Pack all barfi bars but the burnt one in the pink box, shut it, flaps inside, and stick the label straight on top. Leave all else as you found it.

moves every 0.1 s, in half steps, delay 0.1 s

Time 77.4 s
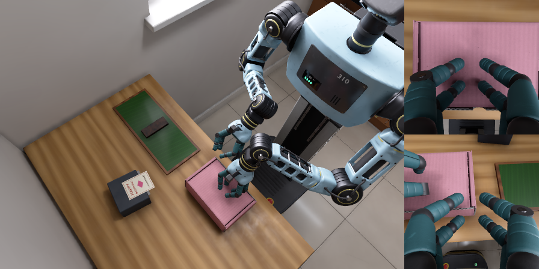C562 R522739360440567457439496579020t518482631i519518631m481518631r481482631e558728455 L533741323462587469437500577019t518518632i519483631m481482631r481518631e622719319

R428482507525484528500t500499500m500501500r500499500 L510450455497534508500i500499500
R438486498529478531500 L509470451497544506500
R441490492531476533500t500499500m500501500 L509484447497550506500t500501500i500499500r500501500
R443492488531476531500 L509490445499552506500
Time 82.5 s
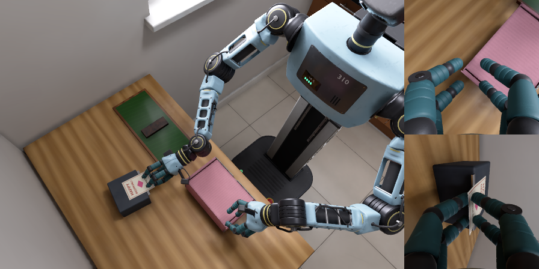C562 R464751333419537454468407482000t518493632i519508632m481508631r481492631e526713431 L536734297443582509516500599022t518519632i519481631m481481631r481519631e641708298

Rt500505498i500492497m500496498r500504498
Rt500508496i500486494m500491495r500508495
Rt500510495i500484492m500488493r500512493
R502498502
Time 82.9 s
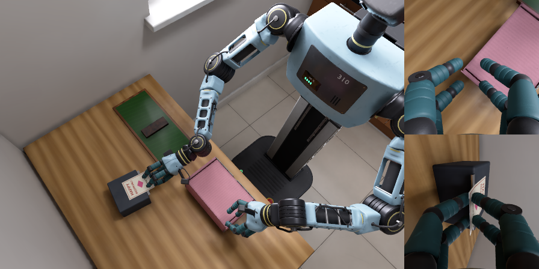C562 R464751333419537454468407482000t518494631i519507632m481507631r481493630e526712431 L536734297443582509516500599022t518519632i519481631m481481631r481519631e641708298

R515492509t500509496i500485493r500511495
R530482517r500510495
R547466528502500498500
R562444536502500498500
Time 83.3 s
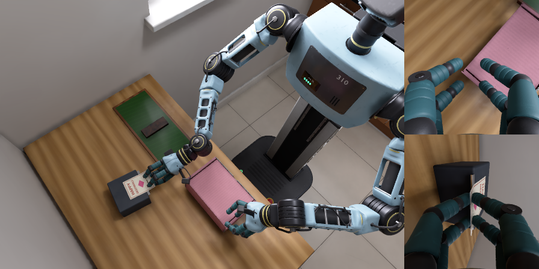C562 R467749335419537454468407482000t518495631i519506632m481507630r481495630e526713434 L535734297443582509516500599022t518519632i519481631m481481631r481519631e641708298

R572426535503500494500
R583416530505498491500
R604422520505494491500e495494531
R622436510505490493500e502502518
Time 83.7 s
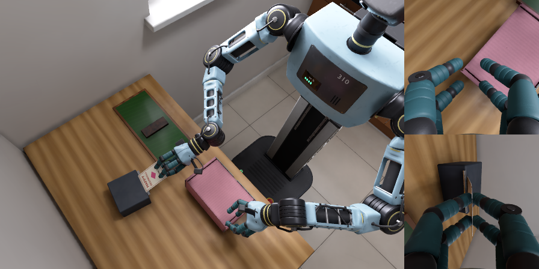C562 R479738340421541454464409479000t518495631i519506632m481506630r481494630e525712441 L536734297443582509516500599022t518519632i519481631m481481631r481519631e641708298

R637454501503488494500e510510503
R644466494504486496500e517518492
R646472490504486496500e524522480
R645476486504486496500e529526471
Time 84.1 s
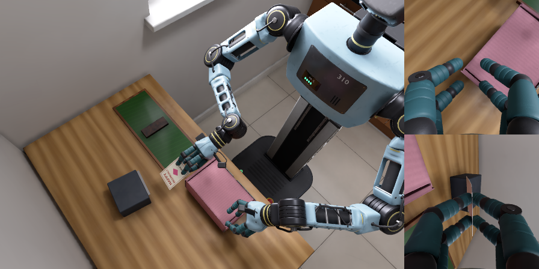C562 R500732339426544450463410475000t518495631i519506632m481506630r481494630e527714442 L536734297443582509516500599022t518519632i519481631m481481631r481519631e641708298

R647486478502486496500e536530460
R644498470502488498500e543532450
R641510460500488498500e550532439
R632518455500490500500e554528436
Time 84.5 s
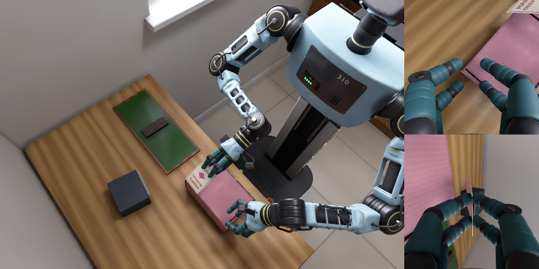C562 R521731335430546445464411471000t518495631i519506632m481506630r481494630e533719435 L536734297443582509516500599022t518519632i519481631m481481631r481519631e641708298

R597516464500492500500
R558510478
hold
hold
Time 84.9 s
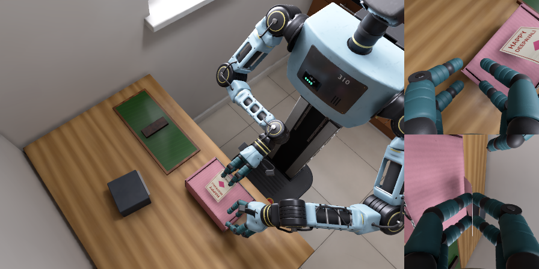C562 R533733330432546443465411470000t518495631i519506632m481506630r481494630e538721429 L536734297443582509516500599022t518519632i519481631m481481631r481519631e641708298

hold
hold
R502516498 L493500511501488492500
R501530494500500498500 L486502519503474486500
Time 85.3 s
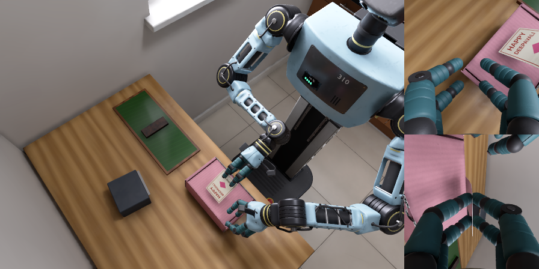C562 R534733330432546443465411470000t518495631i519506632m481506630r481494630e538721429 L536734297444582509515500599022t518519632i519481631m481481631r481519631e641708298

R501540494502500496500 L477504528504462480500
R502542498505500493500 L473504531506456475500i500501500
R502540504507500491500 L473502531506454475500
R505536506507500491500 L473502533506454475500
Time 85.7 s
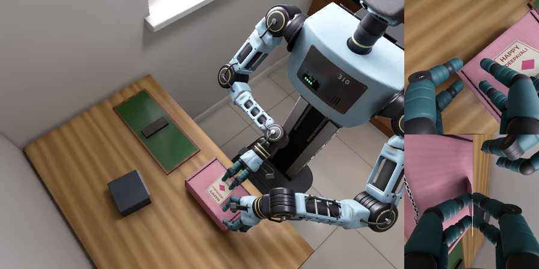C562 R534740329433549444462413468000t518495631i519506632m481506630r481494630e540722429 L532735301453588501494496600022t518519632i519481631m481481631r481519631e631709300

R504526504 L475504533506454475500
R504514504504500496500i500484492r500508496 L473504533506454475500t500499500m500501500r500499500
R502506502 L473504531505454473500
L473504531507454473500
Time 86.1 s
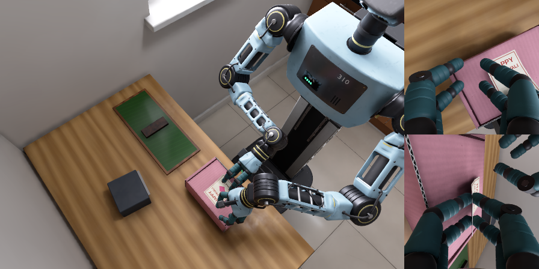C562 R534743329435552446460415466000t518495631i519506632m481506630r481494630e541723429 L527736306467594493467495594020t518518632i519482631m481481631r481518631e620708305

L473504531508454475500
L473504531506454475500
L477506530506454475500
L479512532504458476500
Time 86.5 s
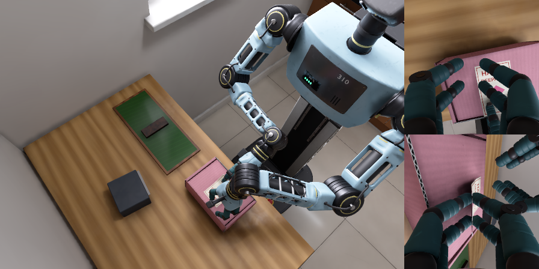C562 R534743329435553446460415466000t518495631i519506632m481506630r481494630e541723429 L524737309481598491447497585020t518518632i519482631m481482631r481518631e608704311

L482530540504468483500e451482537
L484550546
L490556537
Rt500506497i500488494m500492496r500506497 L496552524500498500500
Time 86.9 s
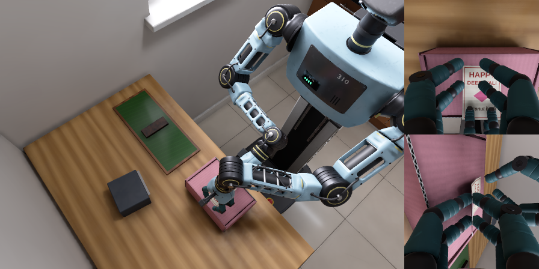C562 R534743329435553446460415466000t518495631i519506632m481506630r481494630e541723429 L521745316490599491435500576020t518518632i519482631m481482631r481518631e602703317

R502496502t500502499i500496498m500497499r500502499 L501534512
R502494500t500499500i500501500m500501500r500499500
R502492502t500497500i500503500m500503500r500497500 L502514504
R502492502t500495500i500505500m500505500r500495500
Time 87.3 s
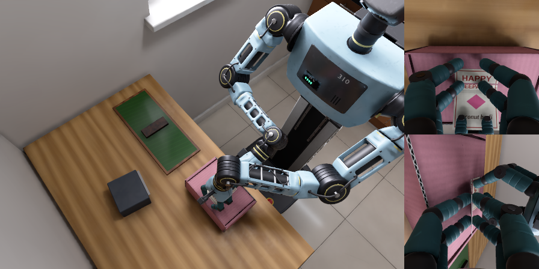C562 R534743329435553446460415466000t518493631i519508632m481508630r481492630e540723429 L521746317489599491435500576020t518518632i519482631m481481631r481517631e602703318

R504492504t500482499i500517499m500517500r500482500 Lm500501501
R504492504t500477499i500519500m500518501r500476500
R507492505t500479498i500514500r500476499 Lm500502501r500501501
Rt500487498r500482499
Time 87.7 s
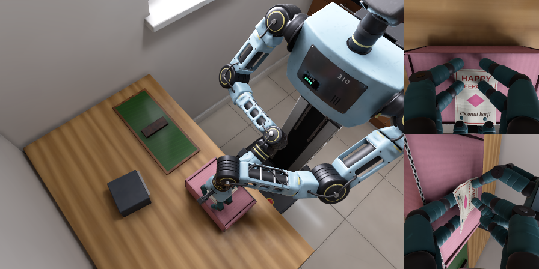C562 R534742329434552446460415466039t518470631i519525632m481524631r481471631e540723429 L521746317490599491436500576020t518518632i519482631m481482631r481517630e602703318

R511496507r500488498 Lr500502501
R513498509t500501500i500494499m500495499r500502500
R515500511t500507500i500488497m500489498r500512500
Rt500511499i500484495m500485496r500518499 Lm500501501
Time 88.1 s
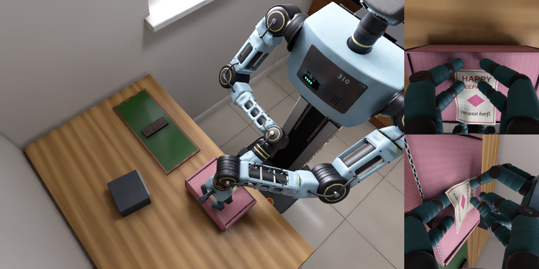C562 R535742330434552445460415467037t518469630i519522631m481522630r481469630e541723429 L521746317490599491436500576020t518518632i519482631m481482631r481517631e602703318

R509498507i500491497m500491497r500515498
R504500504t500500502i500511502m500510502r500498502 Lm500501501r500503502
R505500506t500497502i500514503r500493502
R507500507
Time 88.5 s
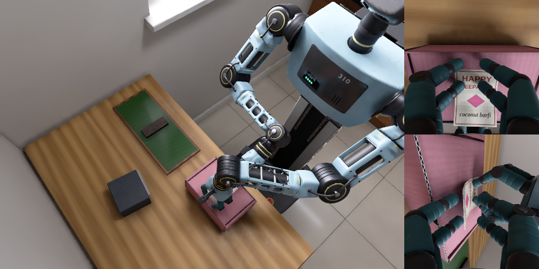C562 R537742331435553445460415466034t518473631i519524631m481524631r481475631e541723430 L521746317490599491436500577020t518518632i519482631m481482631r481517631e602703318

R505498514500500498500e495500507
R502498522502500498500m500502500e489498513 Lm500501501
R480494540503500494500
R455490559507500491500 Lr500504502
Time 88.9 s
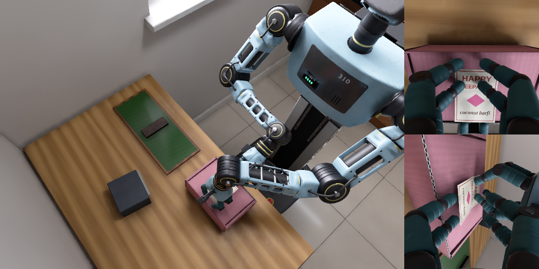C562 R537741334435554446459416466038t518473631i519527631m481527631r481474631e540723432 L521746317490599492436500577020t518518632i519482631m481482631r481517631e602703318

R433490573507500491500
R421494578507500491500
R417498576507500493500e452462587
R422504570507500493500e458458580 Lm500500501
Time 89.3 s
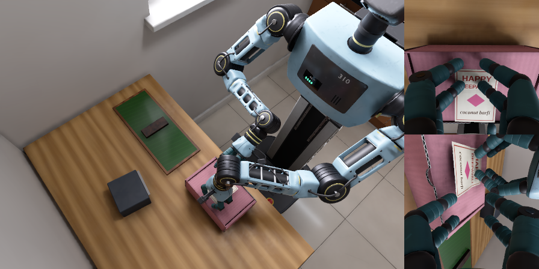C562 R526740345438559448455419462038t518473631i519527631m481527631r481473631e533719444 L521746317490599491436500577020t518518632i519482631m481482631r481517631e602703318

R441518550e472468559 Lr500505501
R463530528e487482535 L504514500
R481528510 L517514510496500504500
L533512525495500507500
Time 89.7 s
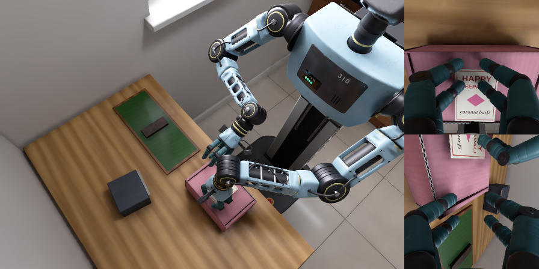C562 R519744351440561449453421461037t518474631i519527631m481527631r481473631e530715452 L521746317490599491436500576020t518518632i519482631m481483631r481518631e602704318

L548512538493500511500
L557510545491500511500
Rt501496501 L561512548491500511500m500497501
L555510549491500509500m500496501e552536495
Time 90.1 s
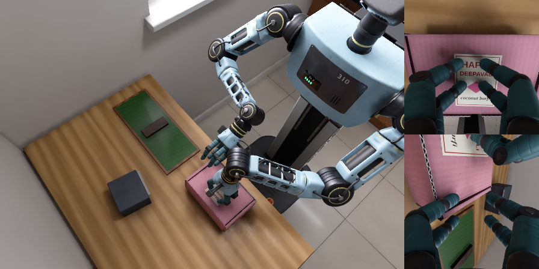C562 R519744351440562449453421461035t518476631i519527631m481527631r481473631e530715453 L528746323484598487436500576020t518518632i519482631m481485631r481518631e610710317

Rt501495501 L531508549491500509500m500495501
Rt500494501 L502508544493500509500
L474506521493500509500m500496502
Rt500493501 L455506492493500511500m500498501r500505502
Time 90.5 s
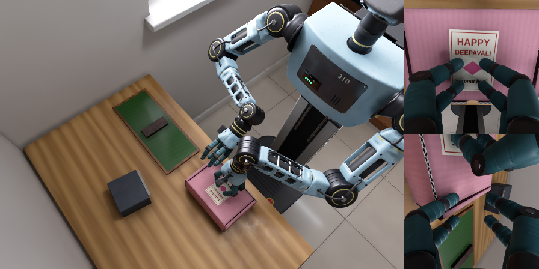C562 R518744351440561449453421461035t519476631i519527631m481527631r481473631e530715452 L531746329480596482435501576020t518518632i519482631m481478632r481518631e612713318

L440506466491500511500
Rt500492501 L435506450491500513500m500503500
L434506442491500513500m500503501
Rt500492501 L436506444491500513500m500503500
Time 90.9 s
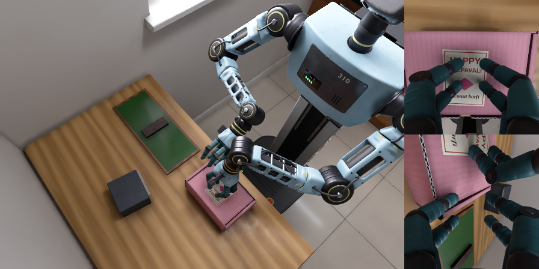C562 R518744351440561449453421461036t519475631i519527631m481527631r481473631e530715452 L522745324476595479435501576020t518518632i519482631m481479632r481519631e608709319

Rt500491501 L452506456m500504500
hold
hold
R502506500t500491501 Lm500504500r500503501
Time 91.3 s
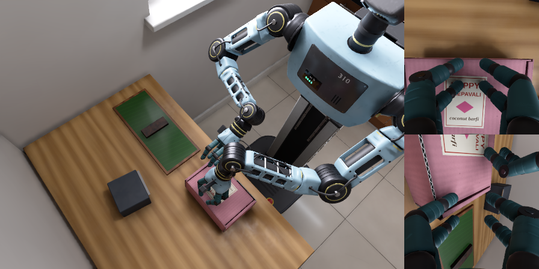C562 R518744351440561449453421461036t519474631i519527631m481527631r481473631e530715452 L516745319473593476435500576020t518518632i519482631m481480632r481519631e605707319

Lr500502501
Rt500490501
L497508494m500505500
L499492494496502504500m500505499
R498502500t500489501r500499500 L505472489495502507500r500501501e510496481
R484476506500502500500 L530444473491500511500
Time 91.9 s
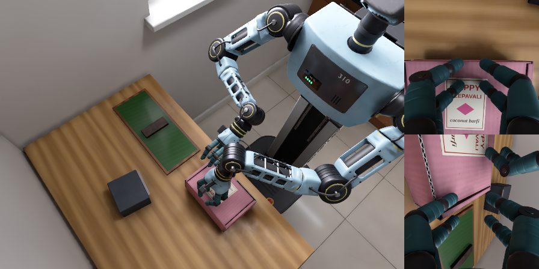C562 R518744351440561449453421461037t519474631i519527631m481527631r481473631e530715452 L516744318471593475436501577020t518518632i519482631m481484631r481520632e605707318

R467450513500504498500t500485500i500504500m500504500r500496500 L562422458489502515500t500505500i500495500m500494500r500504500
R450438521495510490500 L595424441488508517500t500506500i500494500m500491500r500504499
R440440524490518483500i500506500m500506500r500494500 L616436428488516517500t500504500i500496500m500493500r500502499
R434450526486524477500t500503500i500505500 L627450419487522515500t500509500i500491500m500489500r500508499e643510420
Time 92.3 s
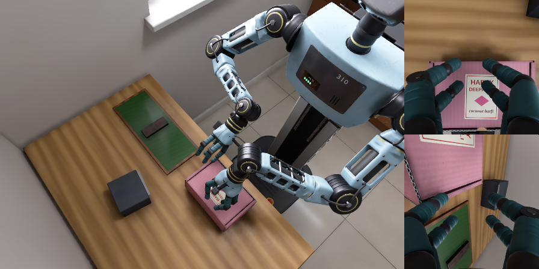C562 R512737354441563450448423464055t519460631i519530631m481531631r481470631e527712455 L526733311463588471438499579030t518523632i519477631m481478631r481523632e617709309

R430458527483526473500t500503500i500507500m500506500r500493500 L630460415487524515500t500505500i500495500m500495500r500504500e657498424
R426464529483528471500i500505500m500505500r500495500 L632466415487526515500t500512500i500488500m500487500r500512500e668484431
R426468529485526473500 L625470420489524513500e670472445
R446476523488520479500 L595476443491518509500
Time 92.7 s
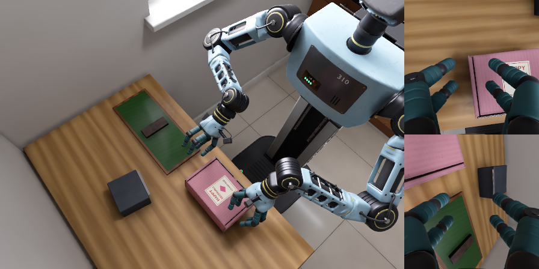C562 R501731358444568453433429479058t519463631i519536631m481536631r481464631e524708459 L545728298451583472449499586052t518535632i519467631m481466631r481533632e642709298

hold
hold
hold
hold
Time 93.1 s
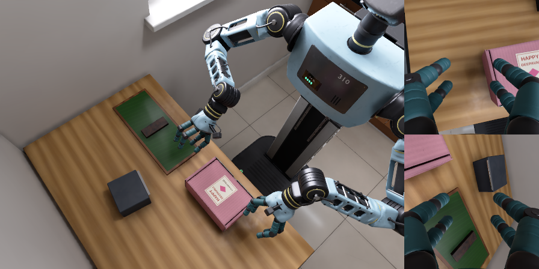C562 R497729360445569453428432485058t519463631i519537631m481537631r481463631e523706460 L552726294448581472453500588057t518537632i519464631m481463631r481536631e651706296

hold
L504498500
hold
hold
